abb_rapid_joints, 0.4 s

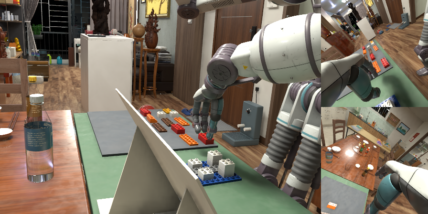R joints 74 47 -46 119 54 -101 53, 639 -187 515, 0 0 -100, 100 0 0, 119, tips 21 -14 152, 30 130 154, 6 130 155. L joints 49 65 -73 113 90 -43 -48, 461 211 94, 0 -2 -100, -15 99 -2, 35, tips 21 -30 153, 33 -85 154, 9 -86 154. Torso joints 566. Camera 779 1088 398, -19 -95 -25, -98 18 5
T_ROB_R: MoveAbsJ [74.4,46.6,-46.5,119.0,54.1,-101.2,53.2], vmax, fine, tool0;
T_ROB_R: g_MoveTo 119.0;
T_ROB_R: Set_thumb [21.3,-13.6,151.9];
T_ROB_R: Set_index [30.0,129.6,153.6];
T_ROB_R: Set_middle [5.7,130.3,154.5];
T_ROB_L: MoveAbsJ [49.2,64.9,-73.0,112.9,89.7,-43.1,-48.0], vmax, fine, tool0;
T_ROB_L: g_MoveTo 34.8;
T_ROB_L: Set_thumb [21.0,-30.3,153.0];
T_ROB_L: Set_index [33.4,-85.4,154.4];
T_ROB_L: Set_middle [9.0,-85.7,154.3];
Set_torso [565.8];

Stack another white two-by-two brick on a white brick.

T_ROB_R: MoveAbsJ [74.3,46.7,-46.5,119.0,54.1,-101.1,53.2], vmax, fine, tool0;
T_ROB_L: MoveAbsJ [51.6,54.0,-74.9,112.6,78.2,-45.2,-34.3], vmax, fine, tool0;
T_ROB_L: g_MoveTo 35.6;
T_ROB_L: Set_thumb [21.2,-30.6,153.1];
T_ROB_L: Set_index [33.4,-86.5,154.4];
T_ROB_L: Set_middle [8.9,-86.1,154.2];
